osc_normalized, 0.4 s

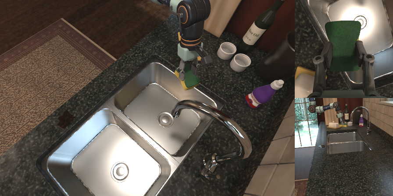R 354 -140 309, 29 -12 -95, -40 -92 -1, 43. Base. Camera 462 -518 836, -27 33 -90, 75 66 2

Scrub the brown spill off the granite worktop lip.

[-0.123, -0.096, 0.006, -0.003, -0.005, -0.041, 0.27, 0.000, 0.000, 0.000]
